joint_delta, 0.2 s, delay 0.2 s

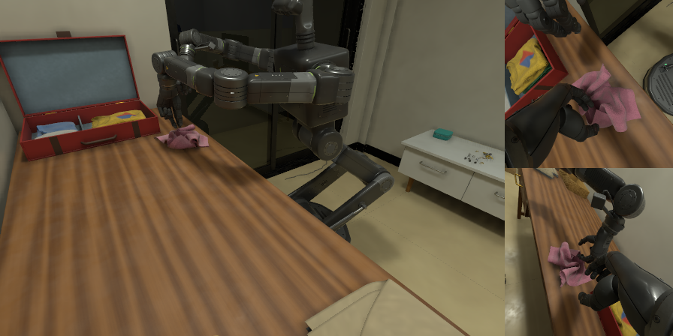R joints 108 68 -82 110 111 -63 -19, 477 -222 172, 5 9 -100, 50 86 10, 36, tips 15 21 124, 21 73 125, 4 72 125, -12 73 122, -27 75 109. L joints 102 -1 -82 61 90 -89 -13, 536 -64 91, -13 45 -88, -24 85 47, 34, tips 15 -22 125, 23 -71 125, 6 -72 126, -10 -40 66, -22 -39 60. Torso joints 172. Base. Camera 576 960 471, -27 -82 -51, -95 31 0

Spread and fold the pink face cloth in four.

R500500500500500500501501m500500500r499501500l500500501 L503449445423517494408499t500500500i500500500m500500500r500500500l500500499
